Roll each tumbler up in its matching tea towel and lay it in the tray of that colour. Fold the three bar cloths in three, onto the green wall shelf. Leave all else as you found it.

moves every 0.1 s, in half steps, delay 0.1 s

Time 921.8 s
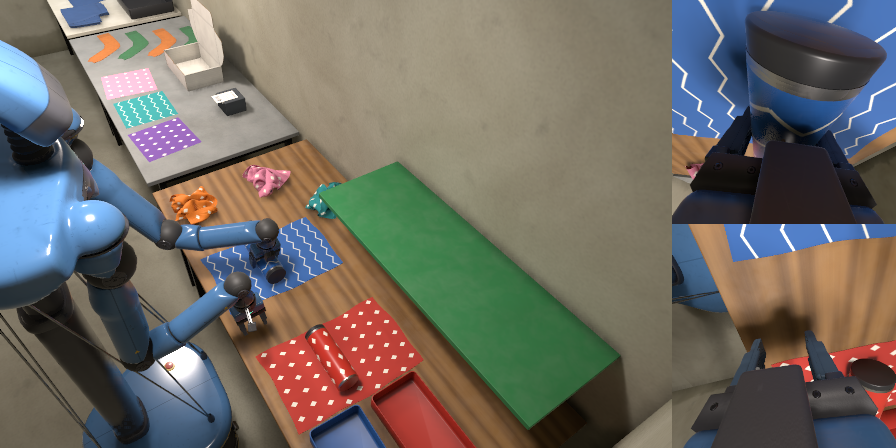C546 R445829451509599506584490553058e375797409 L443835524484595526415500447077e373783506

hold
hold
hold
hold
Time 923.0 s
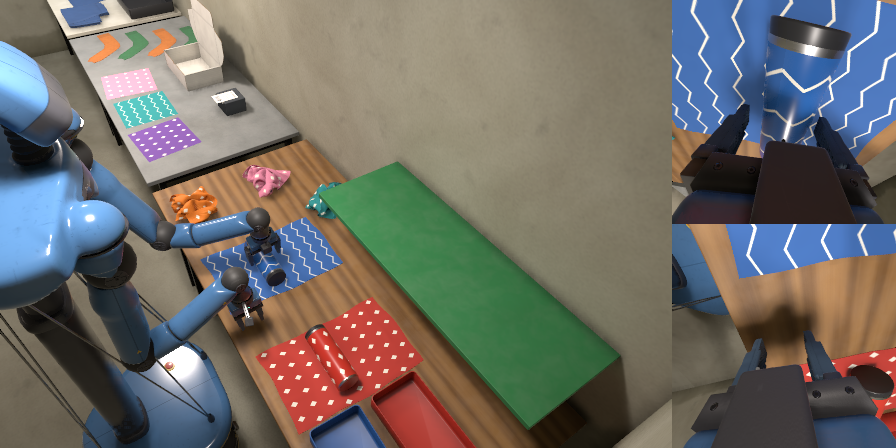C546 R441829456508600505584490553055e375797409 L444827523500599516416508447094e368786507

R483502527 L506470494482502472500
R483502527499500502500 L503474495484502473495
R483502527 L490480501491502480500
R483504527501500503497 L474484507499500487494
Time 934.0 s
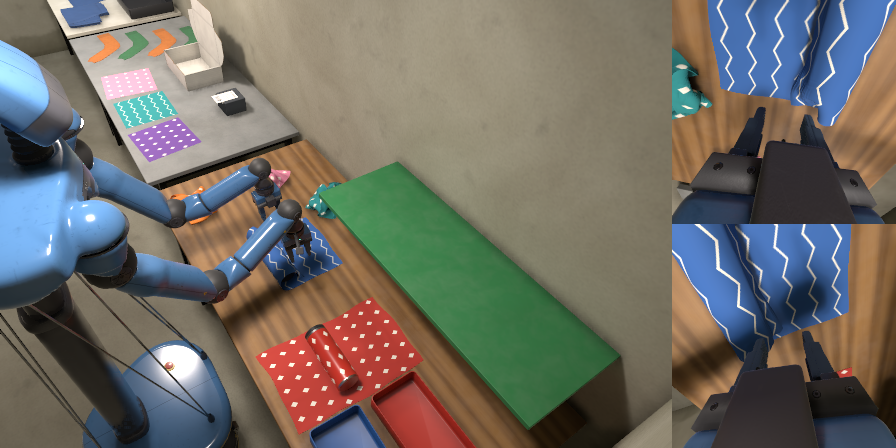C546 R477815513510599508590487541057e419779453 L447815562509599505416510447052e373780527

R473498502509530494505 L476496508502500497500
R476498501509530494500 L476496508502500497500
R475498503509530497504 L476496508502500497500
R475498503509530497500 L475498510502500497500
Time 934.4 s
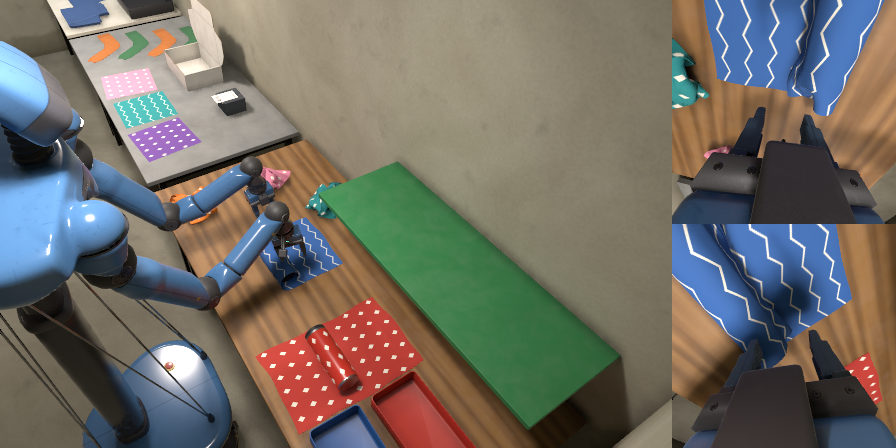C546 R471815514517598512597481518072e413784450 L442814564512599507416513447052e368783526

R475500503510530495504 L473498509504500498500
R475500503510530495500 L474498507504500498500
R475500503511530498500 L476498508502500497500
R472500506512530500500 L474498507502500497500
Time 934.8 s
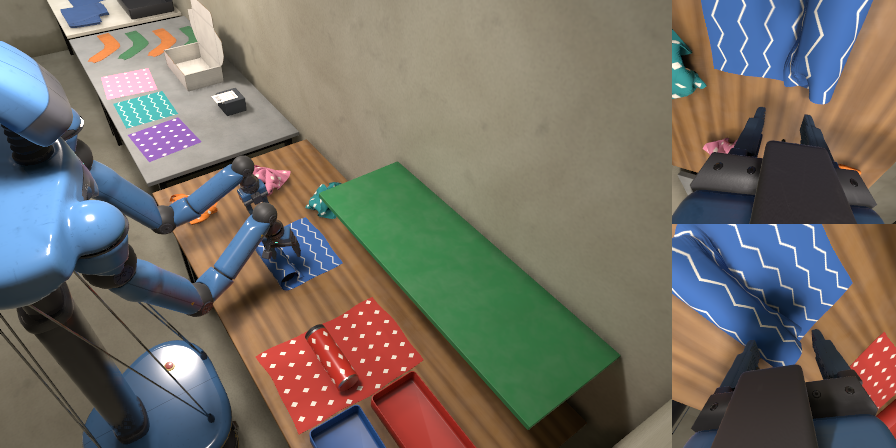C546 R465815514523596515597478493076e408787447 L436814565514599509416517448052e363786525

R471498508511530502505 L474498507502500497500
R470500509511528502500 L474500507502500497500
R470500509512528503500 L476498508502500497500
R469500511512530503500 L474500507
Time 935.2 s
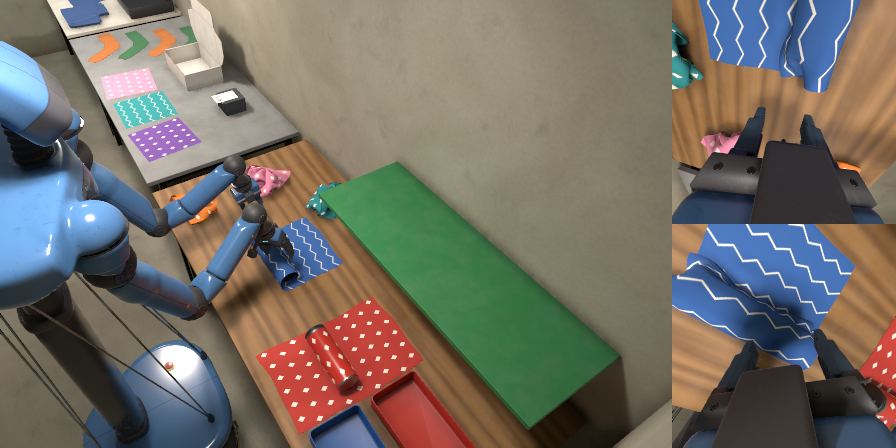C546 R459815516526595518593480470081e403789445 L430814567517598511417520448052e358788524

R469500511512530503505 L474500507501500498500
R469500511513530501500 L474500507501500498500
R471500512512530500500 L474500507501500498500
R472500510511528502500 L475500505501500498500
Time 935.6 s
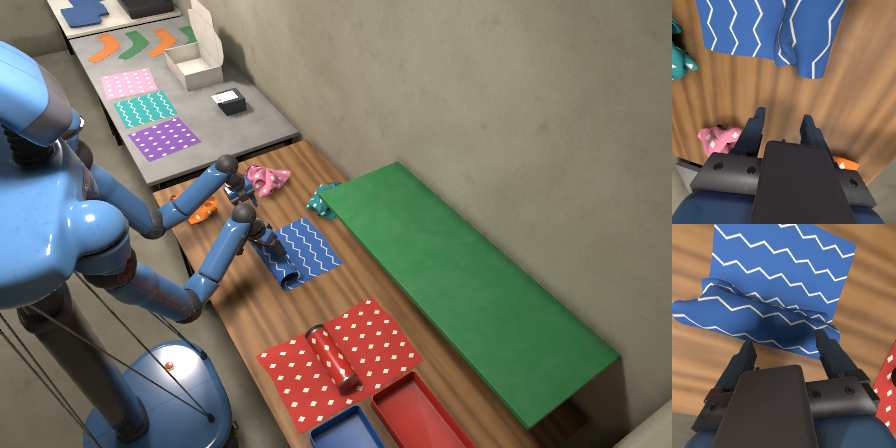C546 R452815519529593521584486447086e399791443 L425813569518598512417522448052e354790523

R473502509512528503504 L475502505501500498500
R477502507512530503500 L474502507
R478502505513530501503 L472504506501500498500
R481502504512530500500 L475502505
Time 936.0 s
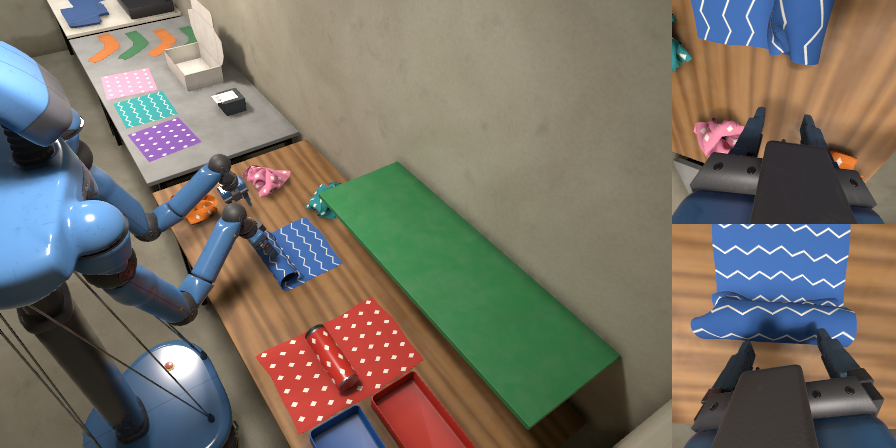C546 R447815521532592522570493429093e396792442 L419814570519597512417523448052e349792522

R483502501511528502500 L475502505501500498500
R488508500508522503500 L472504506
R492518497506514502500 L473504504501498498500
R495524497504508500500 L475504505
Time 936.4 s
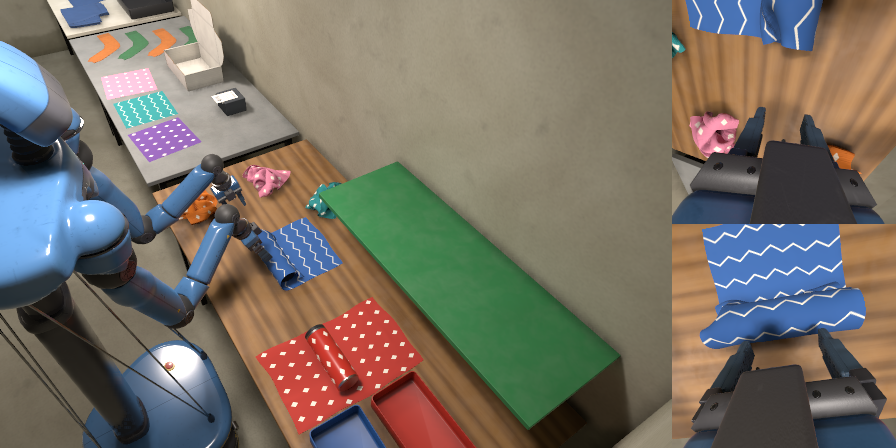C546 R444817521535591522555499416093e394792440 L413815572521597513418524449052e345793520

R497528498 L475504505501500498500
R498524499 L481504504
R498518499 L486504503
R502514501
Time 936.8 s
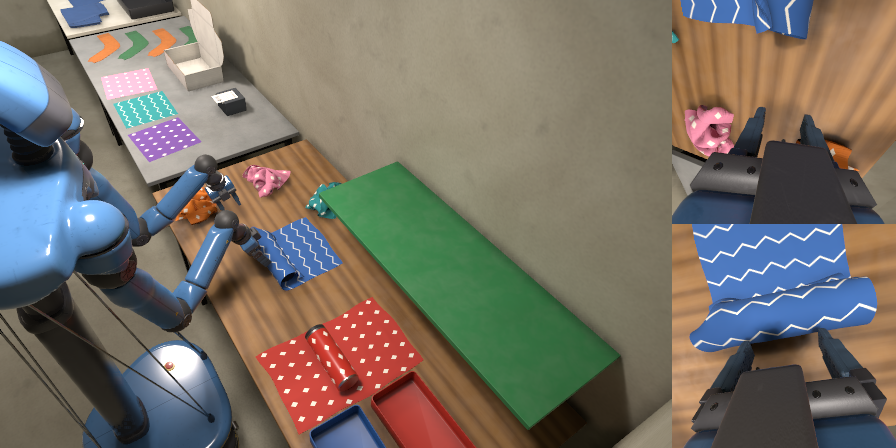C546 R443822520536591523553500415093e392793437 L408816573522597514418526448052e341794519

R504514500
R504508500
hold
hold
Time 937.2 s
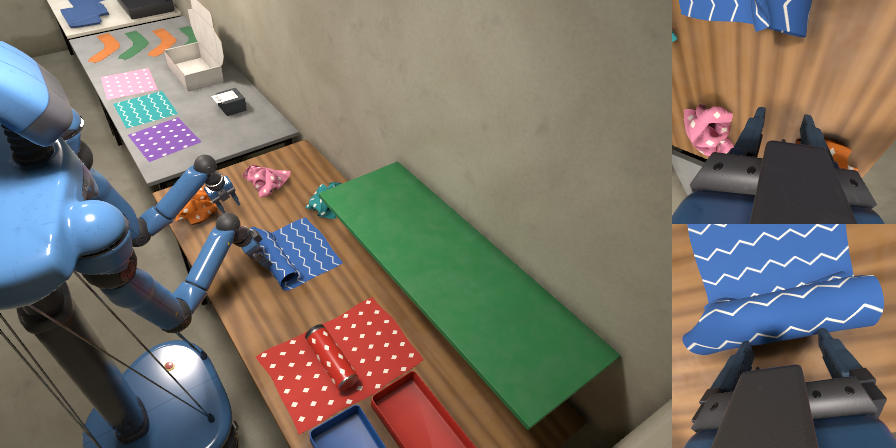C546 R444825521536591523553500415093e392794437 L408816573522597514418526448052e341795518

hold
R512496508
R525492516
R530492519
R530492519
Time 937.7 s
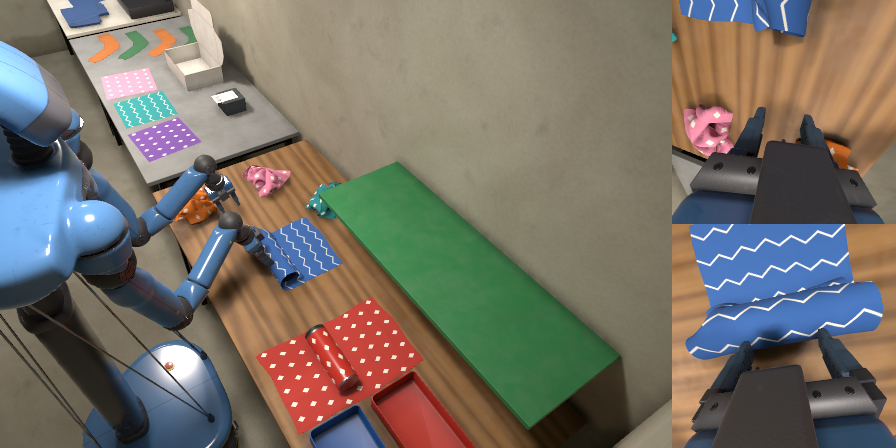C546 R446824522536591523553500415093e394793439 L408816573522597514418526448052e341795518

R529492518
R529492518
R530492519
R531492518
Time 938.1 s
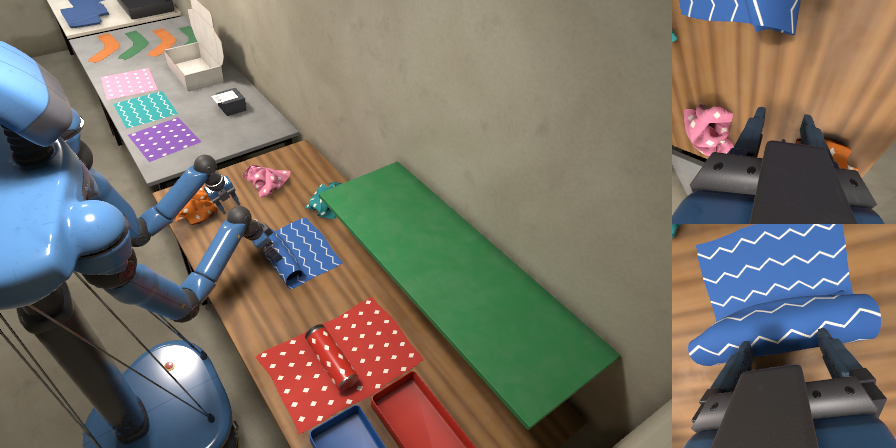C546 R453822527536591523553500415093e398790445 L408816573522597514418526448052e341795518

R530494519
R527496517
R517500511
R506502502
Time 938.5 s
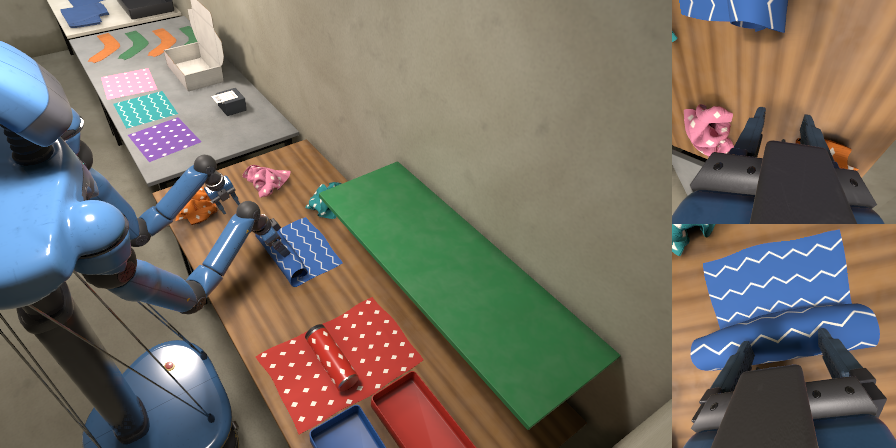C546 R459820531536591523553500415093e402787449 L408816573522597514418526448052e341795518

hold
hold
R513504509
R525504516
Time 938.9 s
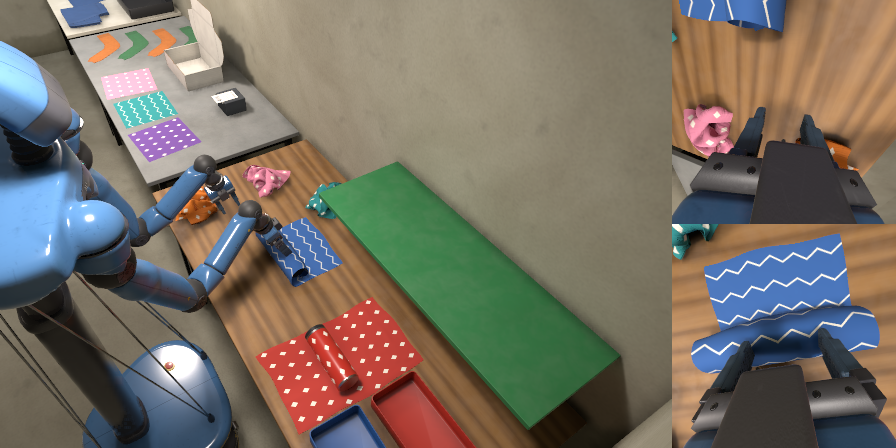C546 R460820531536591523553500415093e402787450 L408816573522597514418526448052e341795518

R531506518
R533510519
R531516518
R528516516
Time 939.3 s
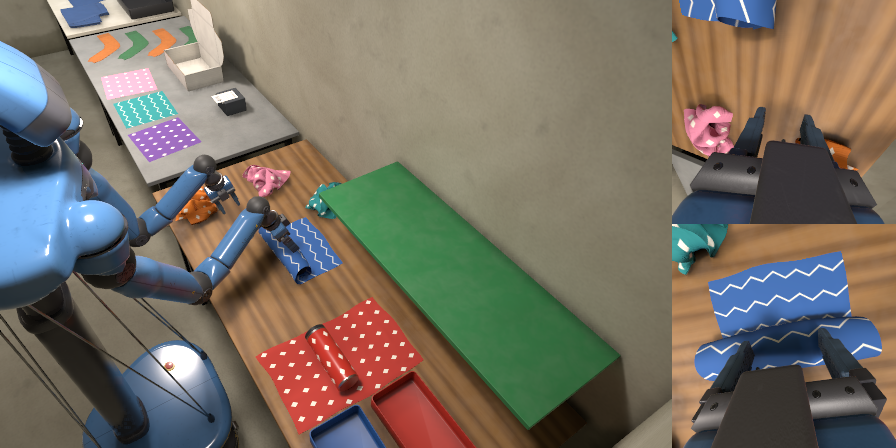C546 R467820536536590523553500415093e406784454 L408816573522597514418526448052e341795518

R516506508
R503494502
R490484494
R478478486
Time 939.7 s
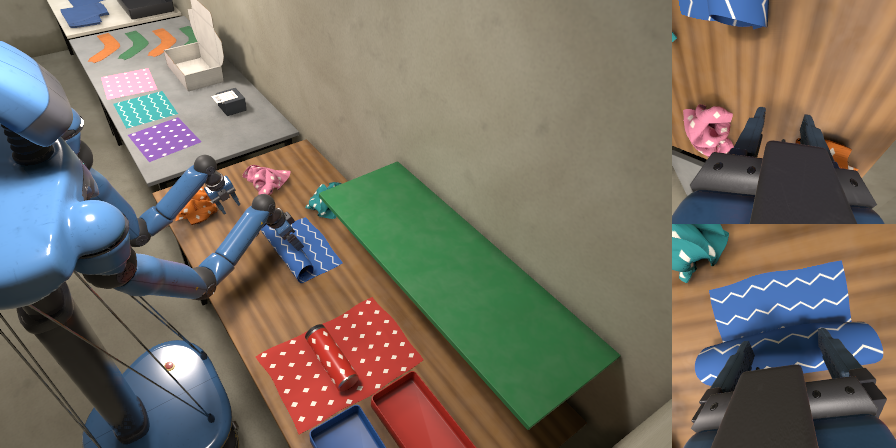C546 R470819537536591522553500415093e409782457 L408816573522597514418526448052e341795518

R461488475
R453498470
R470502481
hold
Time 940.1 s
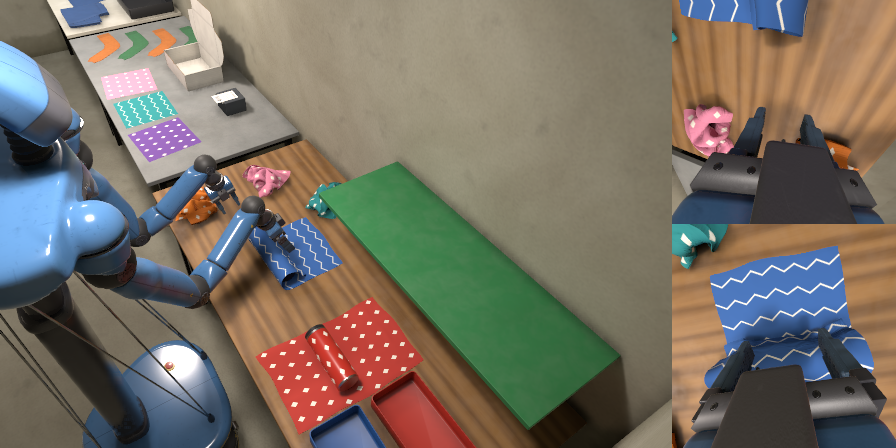C546 R462817532536591523553500415093e404786452 L408816573522597514418526448052e341795518

hold
hold
hold
R498498499
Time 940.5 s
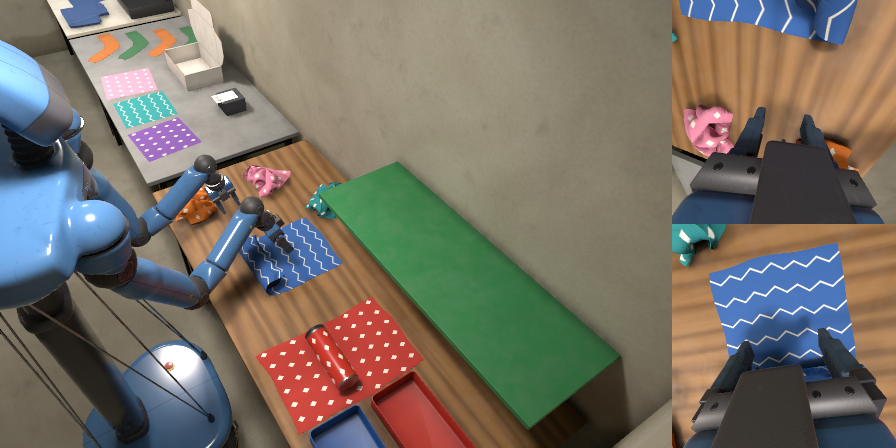C546 R462817532536591523553500415093e403786452 L408816573522597514418526448052e341795518

hold
hold
hold
hold
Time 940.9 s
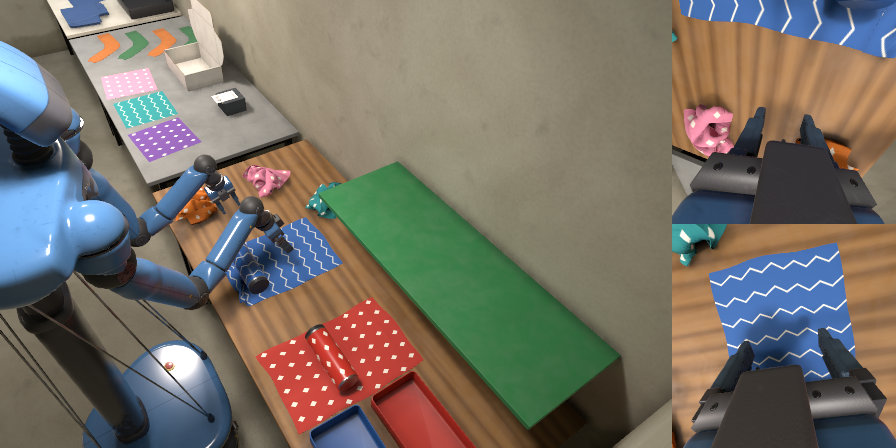C546 R461817532536591523553500415093e403786452 L408816573522597514418526448052e341795518

hold
hold
hold
hold
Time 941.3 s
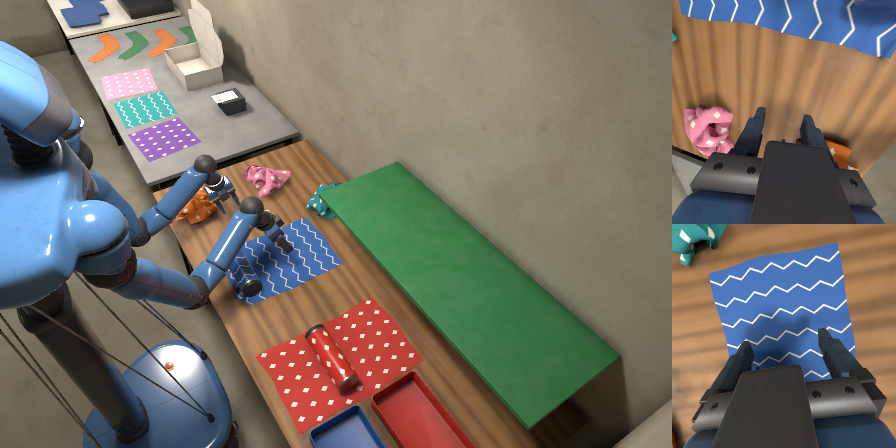C546 R461817532536591523553500415093e403786452 L408816573522597514418526448052e341795518

hold
hold
hold
hold
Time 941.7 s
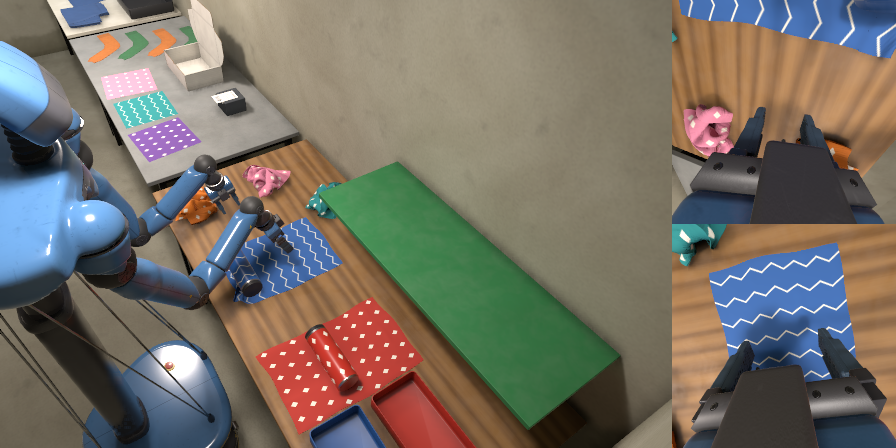C546 R462817532536591523553500415093e403786452 L408816573522597514418526448052e341795518

hold
hold
hold
R501498484496492500500 L500500488500500500503
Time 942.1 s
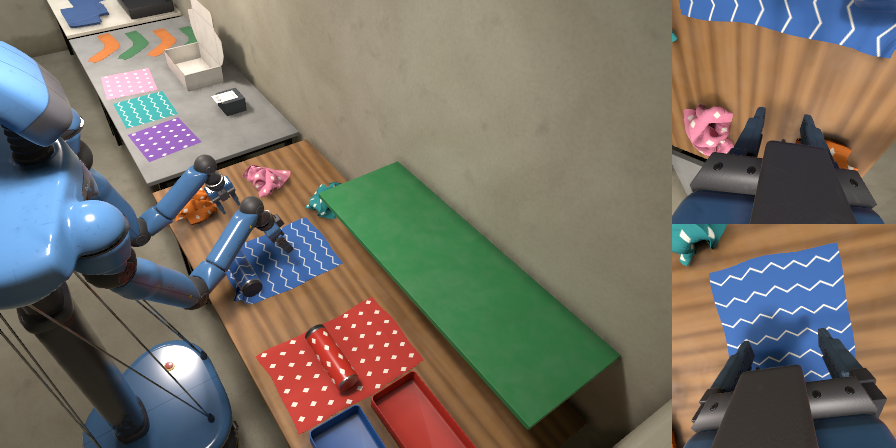C546 R462817532536591523553500415093e403786452 L408816573522597514418526448052e341795518

R503498466494484498496 L501498477500500500508
R505496448491478499500 L502498463
R508496436489474498494 L504500457500500500514
R505496432488472497500 L504500453
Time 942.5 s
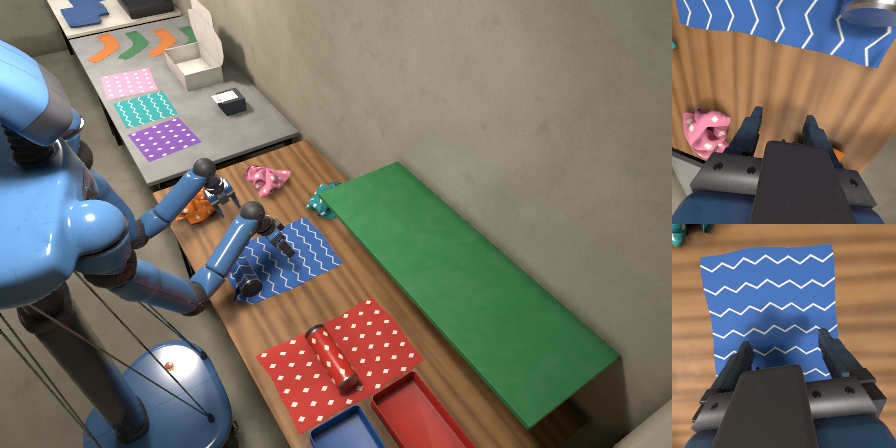C546 R462816524534592522564495423093e403788447 L408816567522597514418526448065e339795516

R503498436488472497500 L504500453500500500505
R501498439487472499497 L506500454
R500500441487470499494 L508500455500500500506
R499500442487470499500 L508500455
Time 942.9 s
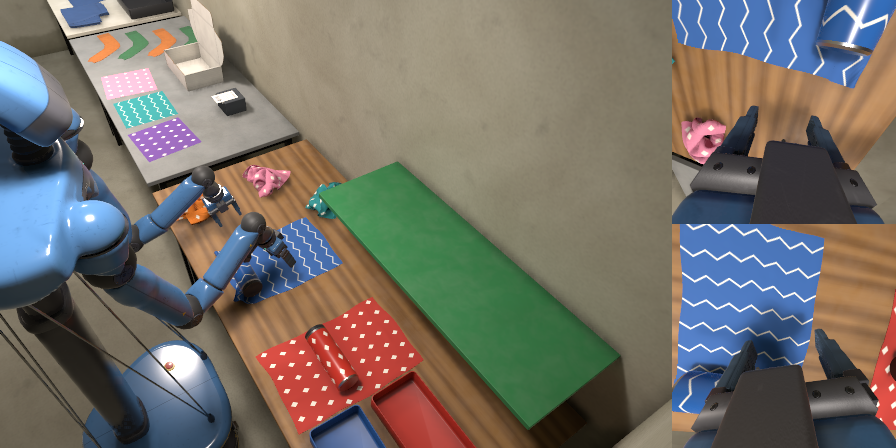C546 R463816509531593521579488440081e401791439 L410816557522597514418526448077e337796512

R496500443488472497497 L508498455500500500505
R492500445488472497500 L509500453
R492500450487472499497 L510500454500500500505
R490500453487470499500 L510500454
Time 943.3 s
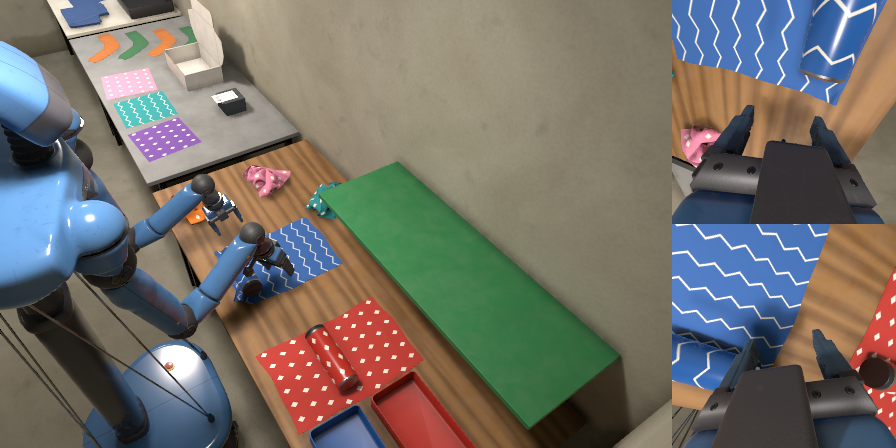C546 R462816497528594519590481460075e398794432 L412816546522597514418526448087e335796509

R488500456488470497496 L512500455498502499506
R485502457489472498500 L512500455
R482504458490470501495 L513500454500500500500
R480506461489470502500 L515500455
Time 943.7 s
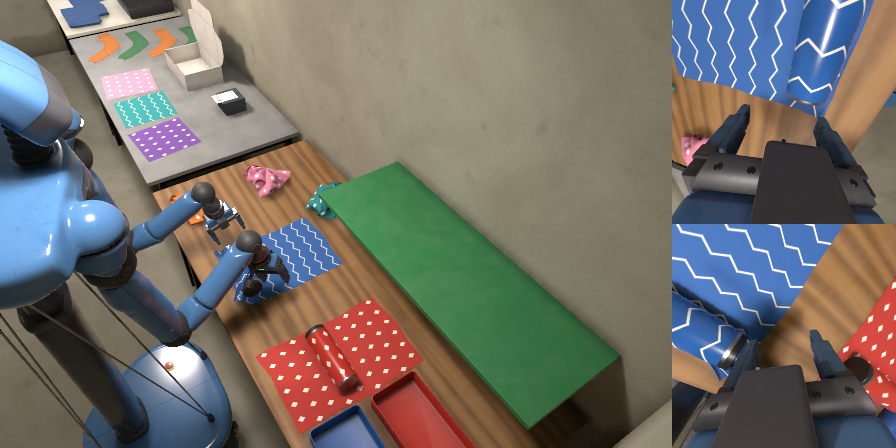C546 R459816487525595517596478484066e395795427 L414816537522597514418526449093e334797508

R480508461490470501496 L514500456499500502500
R480510461490470501500 L514500456
R480512461490470501496 L516502456
R477514462490470501500 L516502456499500502500
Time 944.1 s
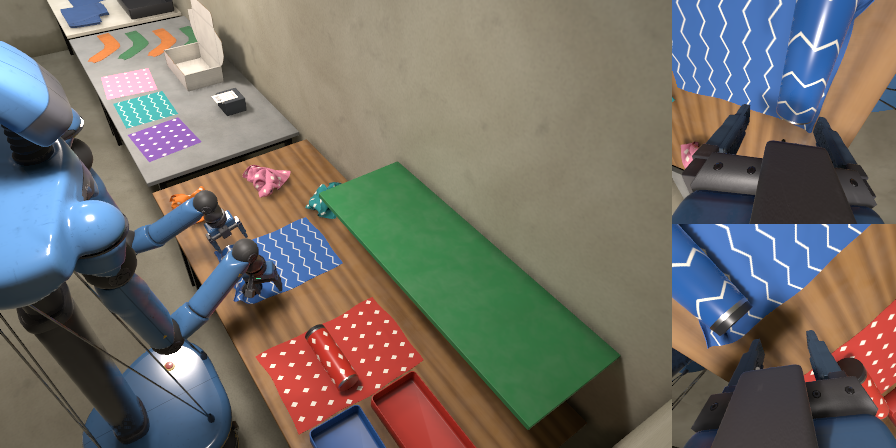C546 R454818479520597515597478508058e391796422 L417816527521597514418525449093e335796506

R476516463490470501496 L516502456
R475518465492470502500 L516504456497500501500
R472520466491470503496 L515506458
R470520469490470501500 L517506459499500502500
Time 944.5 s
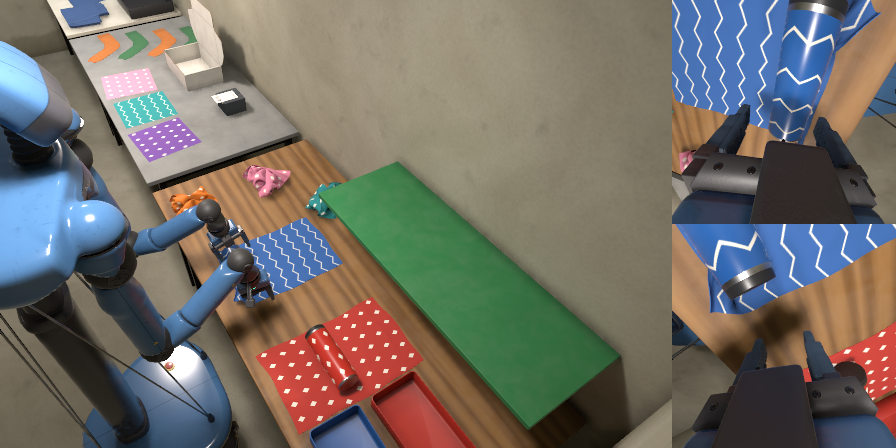C546 R449822471516598512593481532050e385797416 L421817517520597513418524448093e338796505

R471518472490472501500 L519504460
R476516478492478502500 L515502469499500502500
R483510486494484501500 L510502478
R490506494 L505502489
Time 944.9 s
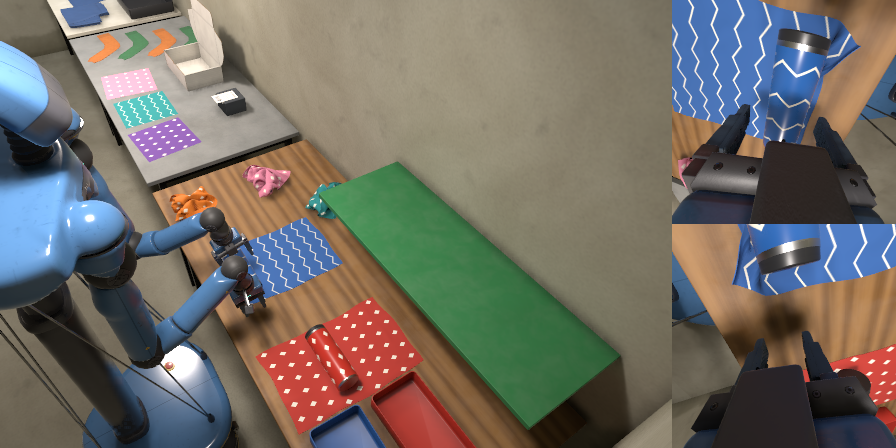C546 R443826465513599509585484550050e380797411 L424818509519597513418523448093e341796504

R497502498500498500497
L500500500
hold
hold
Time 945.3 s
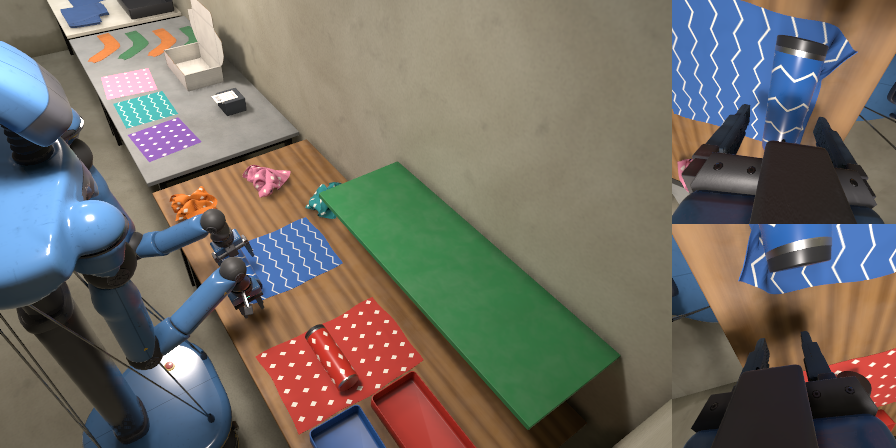C546 R442826465513599509584484552047e379797410 L425818508519597513418523448093e342795504

hold
L501508503
L501518503499500502500
L503528502
L505534503497500501500
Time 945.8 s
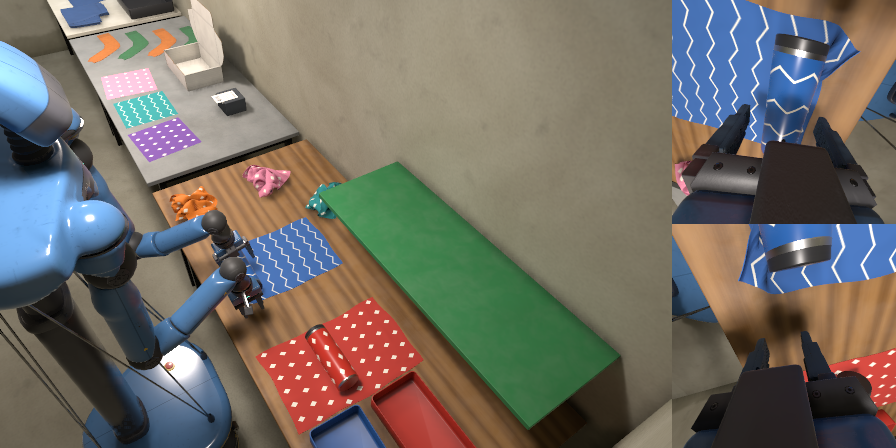C546 R442826465513599509584484552047e379797410 L425821509518598512417522448093e341796504

L504536505
L505536503499500502500
L503538502
L503536502499500502500
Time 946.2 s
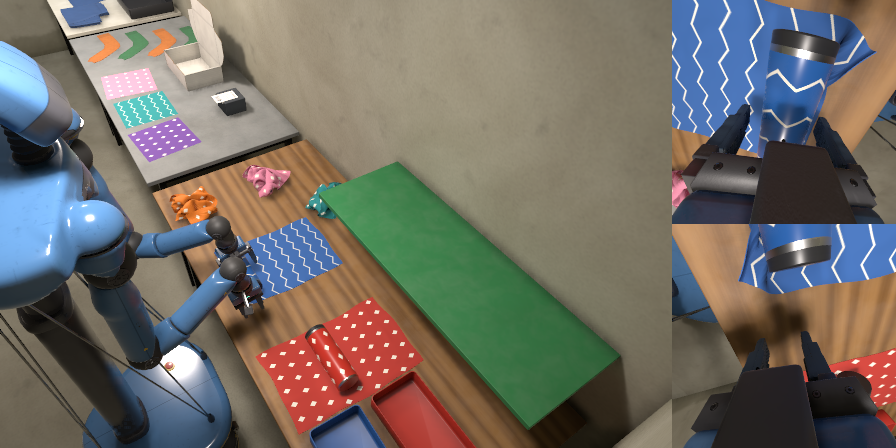C546 R442826465513599509584484552047e379797410 L426829509517598511417520448093e340796504

L503528502
L503518502
L501508503
hold
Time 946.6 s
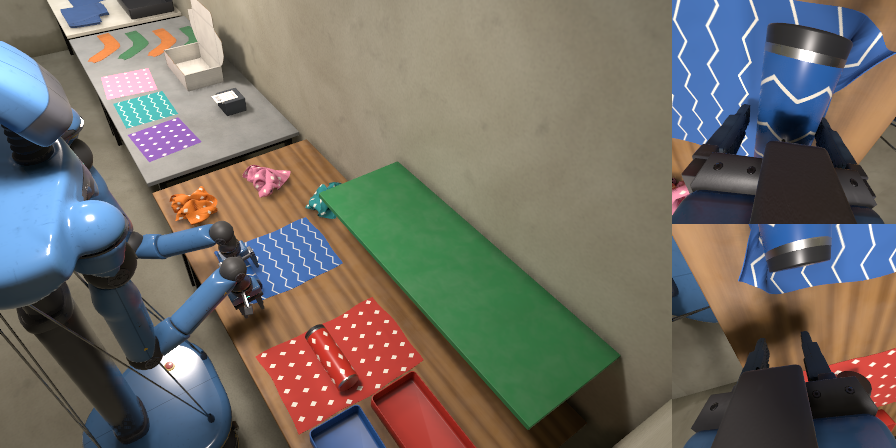C546 R442826465513599509584484552047e379797410 L427835510516598511417519447093e340796504

L500500500
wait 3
L500500500499500502496
hold
L500498500500500500496
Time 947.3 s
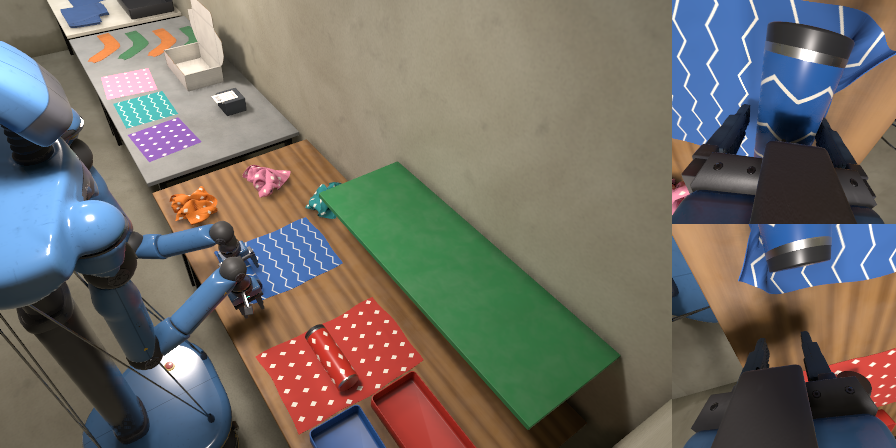C546 R442826465513599509584484552047e379797410 L427835510516598510417519447093e340796504

L498498499500500500496
hold
L500500500500500500496
hold
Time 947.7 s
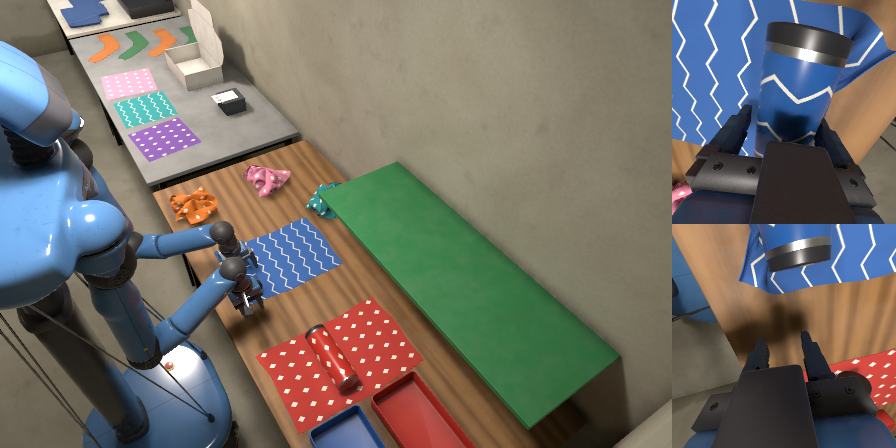C546 R442826465513599509584484552047e379797410 L427835510516598510417519447089e340796504

L500500500500500500496
hold
L500500500500500500496
hold
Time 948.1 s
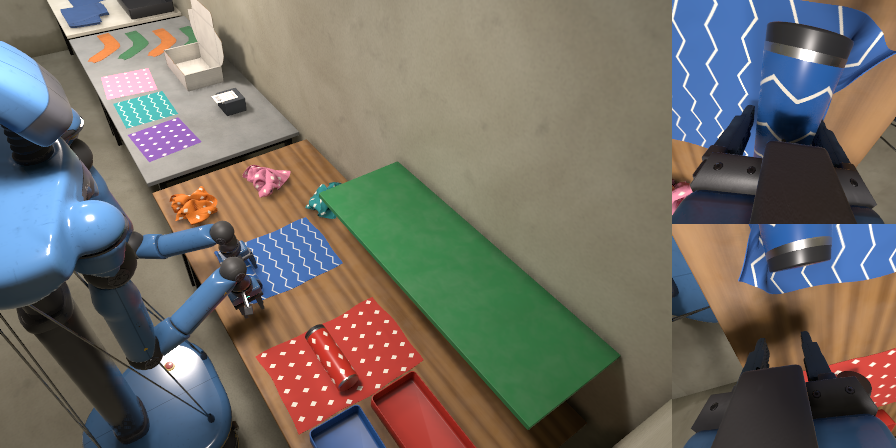C546 R442826465513599509584484552047e379797410 L427835510516598510417519447081e340796504

L500498500500500500496
hold
L500500500500500500496
hold
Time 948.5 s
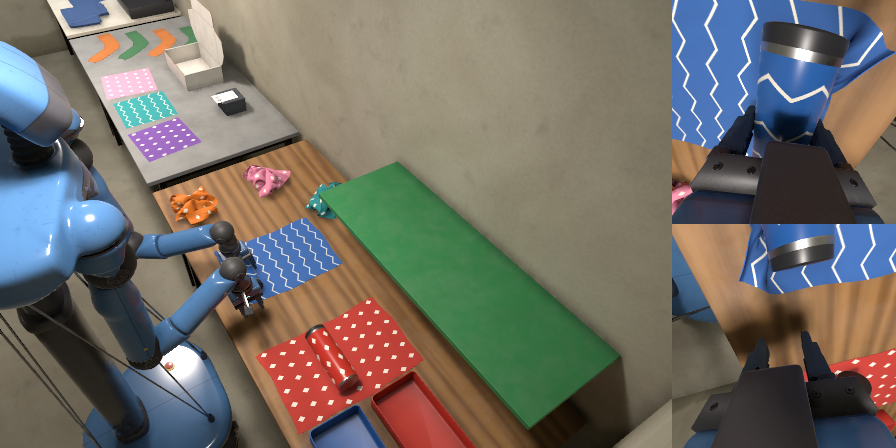C546 R442826464513599509584484552047e379797410 L427835510516598510417519447075e340796504

L500500500500500500496
L500500500500500500505
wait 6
L506494506
L512488510
L526486519
L536488525
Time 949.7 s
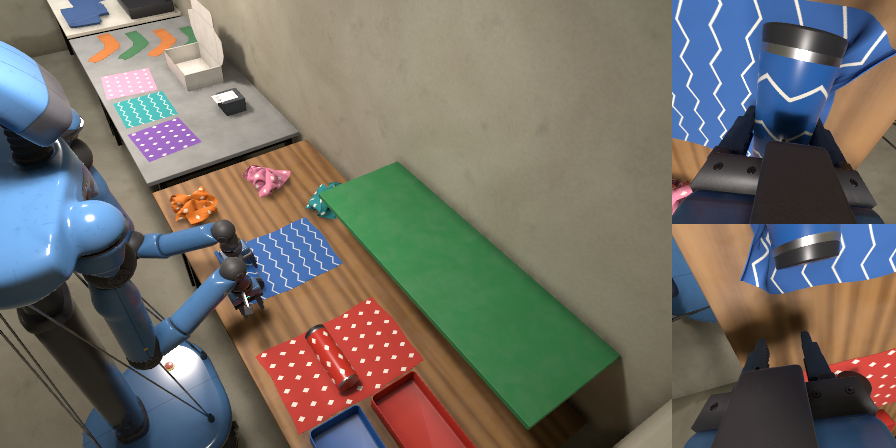C546 R442826465513599509584484552047e379797410 L428834511516598510417519447074e341796505

L542492531
L547496535501500498500
L548496536
L546496536
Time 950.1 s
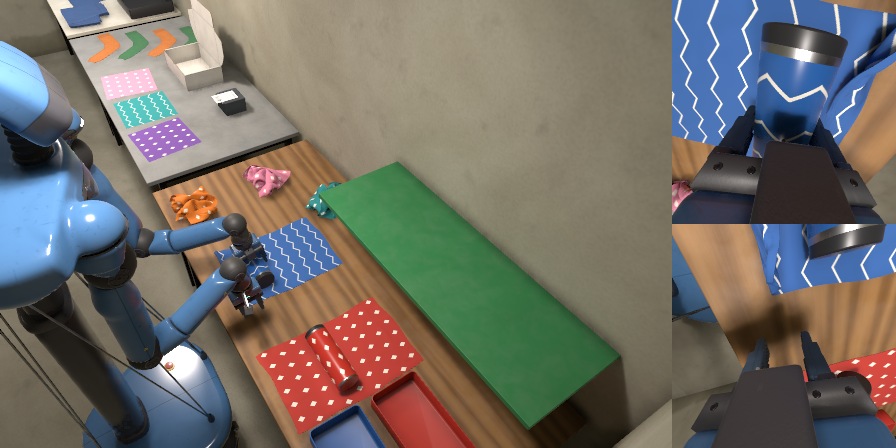C546 R442826465513599509584484552047e379797410 L437833518516598510417519447074e350793506

L535500527
L522502517
L512504510
L509506508
